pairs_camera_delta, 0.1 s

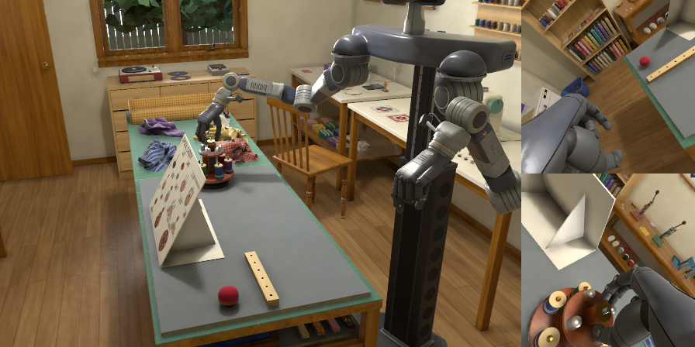R -195 -132 1956, 2 91 41, -82 24 -51, 36, tips 15 22 124, 24 72 126, 7 72 126, -10 40 65, -22 40 58. L 341 74 1148, 2 92 39, 94 -15 32, 19, tips 15 -23 124, 15 -70 125, 7 -43 74, -10 -40 66, -21 -39 59. Base. Camera 841, -2 -92 -39

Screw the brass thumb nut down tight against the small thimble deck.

R: position x=-1 y=+1 z=-1 rotation rx=-1.0 ry=-21.0 rz=-9.3 grip=-1 thumb thumb_x=+0 thumb_y=+0 thumb_z=+0 index index_x=+0 index_y=+0 index_z=+0 middle middle_x=+0 middle_y=+0 middle_z=+0 ring ring_x=+0 ring_y=+0 ring_z=+2 little little_x=+0 little_y=+0 little_z=+0 | L: position x=+0 y=+0 z=+0 grip=+1 thumb thumb_x=+0 thumb_y=+0 thumb_z=+0 index index_x=+0 index_y=+0 index_z=+0 middle middle_x=+0 middle_y=+0 middle_z=+0 ring ring_x=+0 ring_y=+0 ring_z=+0 little little_x=+0 little_y=+0 little_z=+0 | base forward=+0 left=+0 turn_left=+0.0
